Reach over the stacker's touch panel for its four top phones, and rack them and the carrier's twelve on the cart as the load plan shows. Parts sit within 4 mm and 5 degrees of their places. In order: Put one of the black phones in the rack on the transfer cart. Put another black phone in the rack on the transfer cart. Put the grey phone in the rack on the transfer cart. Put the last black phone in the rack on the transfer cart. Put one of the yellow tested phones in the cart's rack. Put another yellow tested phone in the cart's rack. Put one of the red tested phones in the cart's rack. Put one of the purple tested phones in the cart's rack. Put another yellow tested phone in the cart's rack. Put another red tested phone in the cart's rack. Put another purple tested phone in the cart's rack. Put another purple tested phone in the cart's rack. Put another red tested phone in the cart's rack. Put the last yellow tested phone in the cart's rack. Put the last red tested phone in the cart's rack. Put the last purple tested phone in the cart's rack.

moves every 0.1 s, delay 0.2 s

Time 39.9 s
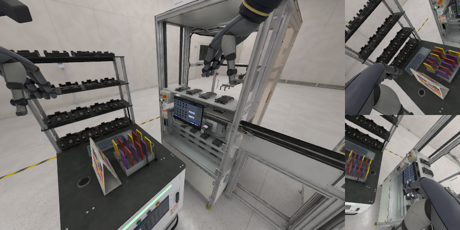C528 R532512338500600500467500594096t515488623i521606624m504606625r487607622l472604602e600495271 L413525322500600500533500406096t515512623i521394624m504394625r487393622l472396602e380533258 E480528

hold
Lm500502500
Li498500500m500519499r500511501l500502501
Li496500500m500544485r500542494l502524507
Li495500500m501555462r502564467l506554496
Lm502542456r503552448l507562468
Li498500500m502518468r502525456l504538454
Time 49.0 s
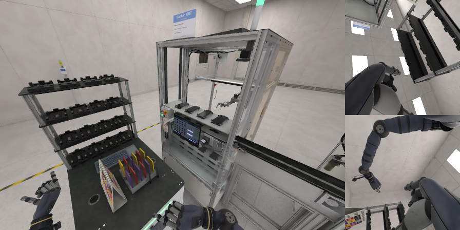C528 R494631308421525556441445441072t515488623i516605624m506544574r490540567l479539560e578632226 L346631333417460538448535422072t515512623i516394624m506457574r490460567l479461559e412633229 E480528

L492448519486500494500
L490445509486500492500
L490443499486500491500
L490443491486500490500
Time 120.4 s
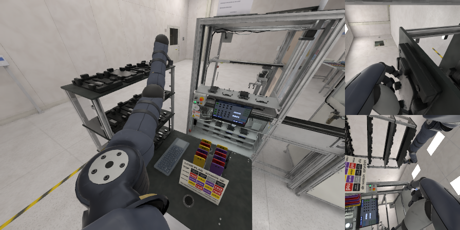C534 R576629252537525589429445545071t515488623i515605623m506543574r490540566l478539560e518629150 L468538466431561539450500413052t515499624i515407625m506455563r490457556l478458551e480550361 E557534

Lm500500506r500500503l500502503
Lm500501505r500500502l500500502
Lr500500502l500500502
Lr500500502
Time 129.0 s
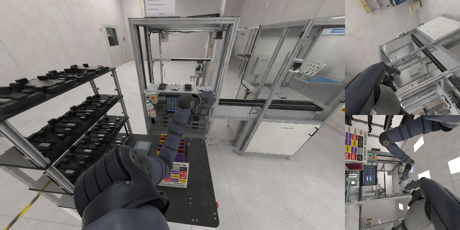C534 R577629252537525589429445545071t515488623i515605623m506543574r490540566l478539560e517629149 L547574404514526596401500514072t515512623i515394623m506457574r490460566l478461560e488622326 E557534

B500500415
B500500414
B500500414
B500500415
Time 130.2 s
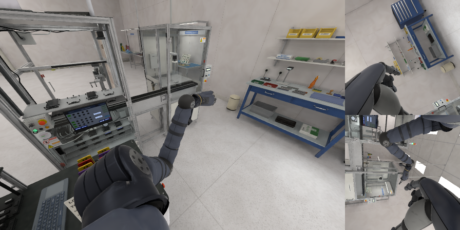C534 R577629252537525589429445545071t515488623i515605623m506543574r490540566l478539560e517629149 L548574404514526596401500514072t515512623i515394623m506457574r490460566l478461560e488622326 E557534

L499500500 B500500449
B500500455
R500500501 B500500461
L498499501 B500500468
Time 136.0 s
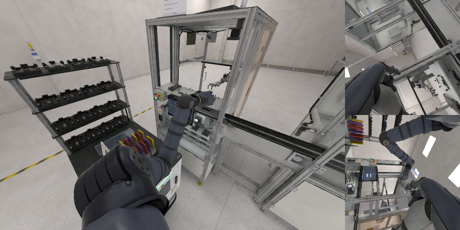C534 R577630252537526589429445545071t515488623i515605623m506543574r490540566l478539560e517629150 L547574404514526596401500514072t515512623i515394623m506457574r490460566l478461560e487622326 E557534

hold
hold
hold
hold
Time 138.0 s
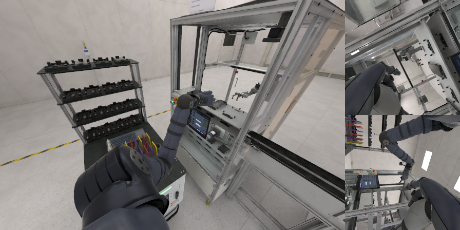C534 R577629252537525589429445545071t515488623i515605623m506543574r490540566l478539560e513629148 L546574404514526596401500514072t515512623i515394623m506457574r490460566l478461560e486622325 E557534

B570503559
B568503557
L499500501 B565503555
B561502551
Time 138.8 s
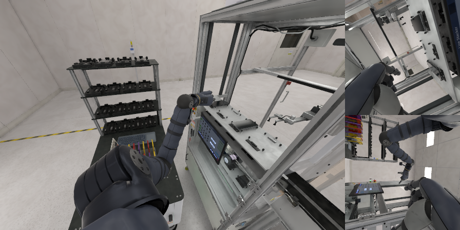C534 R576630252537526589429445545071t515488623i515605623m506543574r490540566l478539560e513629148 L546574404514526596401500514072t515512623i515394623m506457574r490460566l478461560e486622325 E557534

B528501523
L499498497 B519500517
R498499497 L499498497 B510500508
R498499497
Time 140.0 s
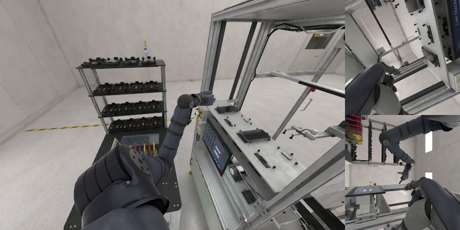C534 R577630252537526589429445545071t515488623i515605623m506543574r490540566l478539560e517629149 L547574404514526596401500514072t515512623i515394623m506457574r490460566l478461560e487622326 E557534

E492499
E472499
E444498
E412497
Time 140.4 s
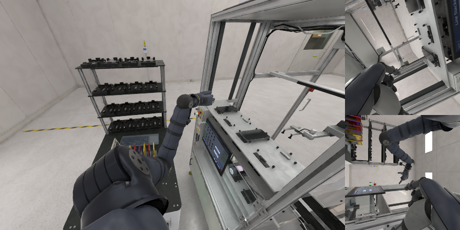C534 R576630253535525590429445544071t515488623i515605623m506543574r490540566l478539560e519629150 L544574405512526596401500513072t515512623i515394623m506457574r490460566l478461560e486622327 E556534

E383496
E360495
E345495
E340495
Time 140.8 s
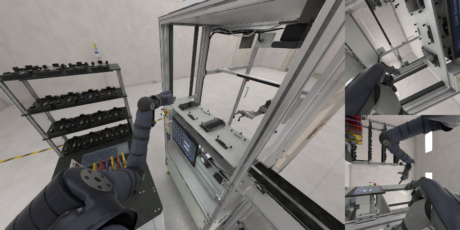C534 R562630280500525597418445514071t515488623i515605623m506543574r490540566l478539560e547629163 L476574409476526594403500475072t515512623i515394623m506457574r490460566l478461560e451622315 E535534

E343495
E355495
E376495
E404496
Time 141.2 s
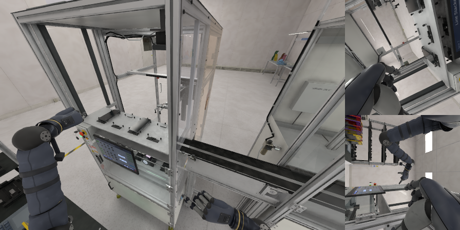C532 R516630308439525575427445459071t515488623i515605623m506543574r490540566l478539560e578630207 L369575354423526558440500420072t515512623i515394623m506457574r490460566l478461560e408623265 E496532

E438498
hold
hold
hold
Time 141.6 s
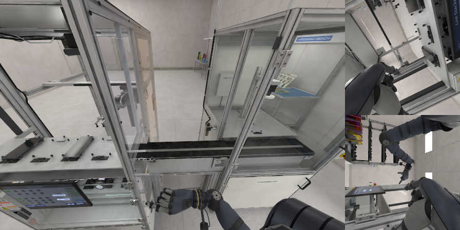C531 R484631308415525545449445434071t515488623i515605623m506543574r490540566l478539560e580630239 L330575293406526523476500403072t515512623i515394623m506457574r490460566l478461560e401623226 E473532

hold
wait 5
L501501501500501500500
L505505508499505499500
L510509516497510498500
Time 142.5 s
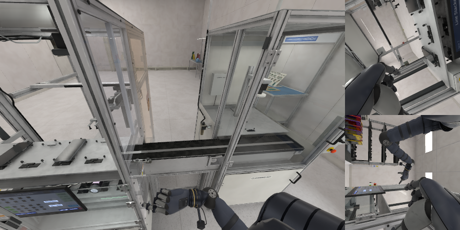C531 R482631307413525543450445433071t515488623i515605623m506543574r490540566l478539560e580630241 L328575288406526521479500402072t515512623i515394623m506457574r490460566l478461560e401623224 E471532

L514513522496515497500
L516516526496518496500
L517517527496518496500e495496502
L517516528496518496500e496495505
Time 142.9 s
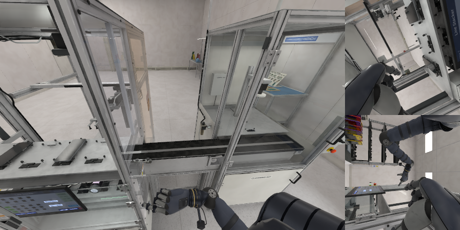C531 R482631307413525543450445433071t515488623i515605623m506543574r490540566l478539560e580630241 L332579294410529532466498406072t515512623i515394623m506457574r490460566l478461560e400622222 E471532

L517515528495519496500e494494506
L516515528495519496500
L516516528496518496500
L516516528496518496500
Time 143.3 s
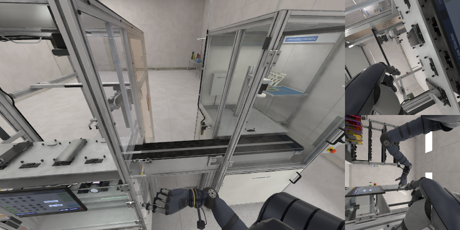C531 R482631307413525543450445433071t515488623i515605623m506543574r490540566l478539560e580630241 L340586307423537553442494419072t515512623i515394623m506457574r490460566l478461560e398621224 E471532

L516516528496518496500
L516516528496518496500
L516516528495518496500e496487521
L516516529495518496500
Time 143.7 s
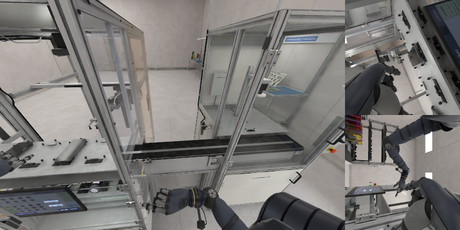C531 R482631307413525543450445433071t515488623i515605623m506543574r490540566l478539560e580630241 L348593320442545568422494438072t515512623i515394623m506457574r490460566l478461560e395617228 E471532

L516516529496518496500
L515516529496518496500
L515516529495518496500
L515516528495518496500
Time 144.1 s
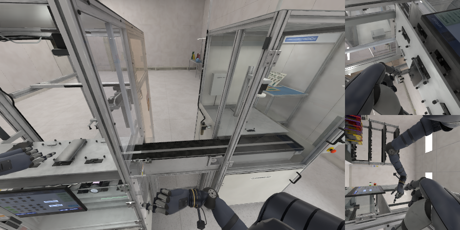C531 R482631307413525543450445433071t515488623i515605623m506543574r490540566l478539560e580630241 L355601332464552577408495461072t515512623i515394623m506457574r490460566l478461560e393611237 E471532

L514514525496516496500
L511510520497512497500
L506505511498506499500
hold
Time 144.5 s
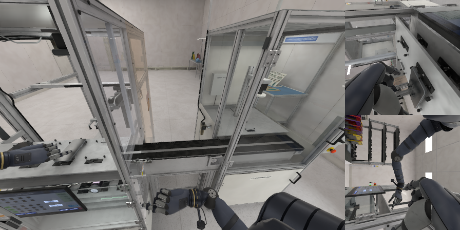C531 R482631307413525543450445433071t515488623i515605623m506543574r490540566l478539560e580630241 L363608345488559580401499486072t515512623i515394623m506457574r490460566l478461560e392600249 E471532

L500500499500500500500
hold
hold
hold
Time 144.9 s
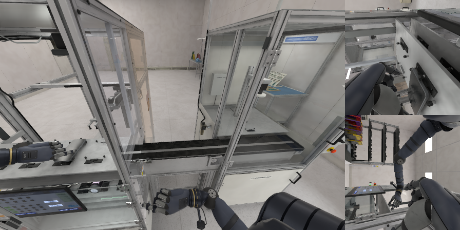C531 R482631307413525543450445433071t515488623i515605623m506543574r490540566l478539560e580630241 L365609347493560579400500492072t515512623i515394623m506457574r490460566l478461560e391596252 E471532

hold
hold
L500500499
hold
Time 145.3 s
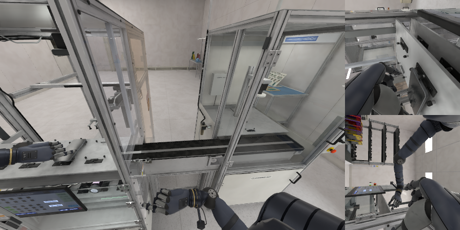C532 R482631307413525543450445433071t515488623i515605623m506543574r490540566l478539560e580630241 L365609347493560579400500492072t515512623i515394623m506457574r490460566l478461560e391596252 E471532

hold
hold
L500501501
L501506508
L502511515
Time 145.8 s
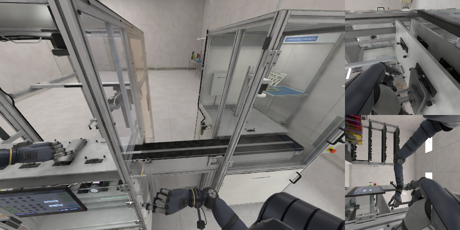C531 R482631307413525543450445433071t515488623i515605623m506543574r490540566l478539560e580630241 L365610347493560579400500492072t515512623i515394623m506457574r490460566l478461560e392596252 E471532

L501513518
L499513519
L498512517
L497510513
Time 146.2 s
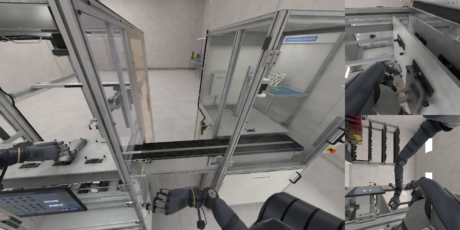C531 R482631307413525543450445433071t515488623i515605623m506543574r490540566l478539560e580630241 L365614352494560579400500492072t515512623i515394623m506457574r490460566l478461560e392593256 E471532

L498505507
hold
L500500500
hold
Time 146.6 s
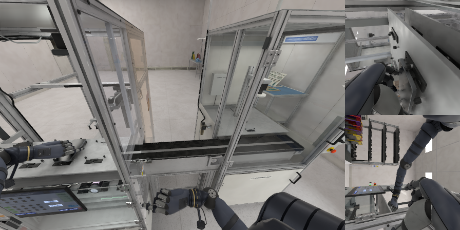C532 R482631307413525543450445433071t515488623i515605623m506543574r490540566l478539560e580630241 L364618358494560579400500492072t515512623i515394623m506457574r490460566l478461560e393584261 E471532

L500500500
Lt501486502i500514502
Lt501483502i500518502
Lt500484501i500516501
Lt500489500i500502500
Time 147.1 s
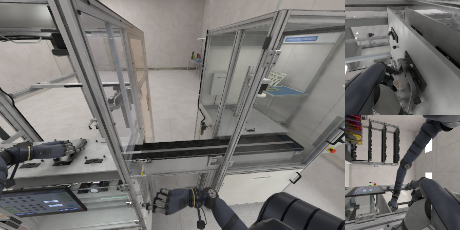C531 R482631307413525543450445433071t515488623i515605623m506543574r490540566l478539560e580630241 L364618358493560579400500492068t515510623i515397624m506457574r490460566l478461560e393584262 E471532

Lt499500500i500501500
Lt500492501i500511501m500500498r500500499l501500499
Lt500484500i501523500m500500497r500500497l501500497
Lt501475498i502527498m500500497
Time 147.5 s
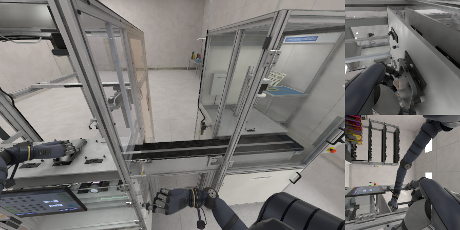C531 R482631307413525543450445433071t515488623i515605623m506543574r490540566l478539560e580630241 L364618358493560579400500492048t515496625i515408625m506457574r490460566l478461560e393584262 E471532

Lm500500497r500500497
Lt501475498m500500497r500500497l501499497
Lm500500497
Lm500500497r500500497
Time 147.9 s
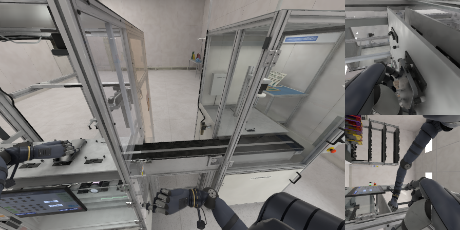C532 R482631307413525543451445433071t515488623i515605623m506543574r490540566l478539560e580630241 L364618358494560579400500492046t516496625i515412626m506457570r490460563l479461557e393584262 E471532

Lm500500497r500499497l500500498
L500498500
L500488500m500500497r500499497l500500498
L500475499
L501465496502497500500
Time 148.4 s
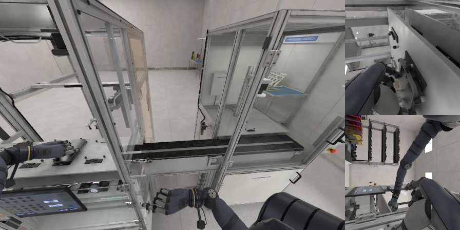C532 R482631307413525543450445433071t515488623i515605623m506543574r490540566l478539560e580630241 L364618358494560579400500492046t516496625i516412626m507457566r490460559l479460553e393584262 E471532

L505461492504494500500m500499498r500499499l500499499
L508462487505490500500
L510463484507487500500
L511463481508485500500m500499500r499499499l500499499
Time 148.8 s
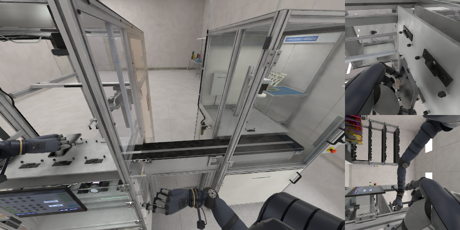C532 R482631307413526543450445433071t515488623i515605623m506543574r490540566l478539560e580630241 L365605357490558580401500487047t516496625i516412626m507456564r490459557l479460552e393589258 E471532

L512461480509484500500
L513459481509483499500
L513459481509483499500e511518492
L513459481509483500500e511514496
